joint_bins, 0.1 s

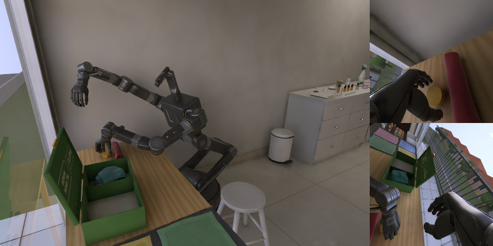R joints 143 13 -108 28 -46 83 152, 695 -134 1073, 0 0 -100, 68 74 0, 28, tips 15 26 124, 21 68 126, 4 68 125, -13 69 122, -28 71 109. L joints 86 0 -52 64 69 -77 -28, 619 -103 733, 0 1 -100, -21 98 1, 72, tips 15 -3 124, 21 -90 125, 4 -90 125, -13 -91 122, -28 -92 108. Torso joints 97. Base. Camera 978 1249 1419, -56 -75 -35, -80 60 -1

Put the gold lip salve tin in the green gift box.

128 128 128 128 128 128 128 74 128 128 128 128 128 128 128 128 128 128 128 128 128 128 128 127 128 128 127 127 129 127 190 128 128 128 128 128 128 128 128 128 128 128 128 128 128 128 128 128 128 128
